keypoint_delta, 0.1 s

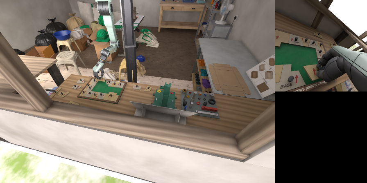R -413 812 1045, -1 100 -1, -77 -1 -63, 5, tips 18 43 148, 31 67 150, 8 67 149, -13 51 69. Base. Camera 886, -2 70 71, 100 2 0

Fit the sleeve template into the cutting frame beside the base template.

R505521502497500499505500505t501506498i499496498m500498499r500500500 B500500500
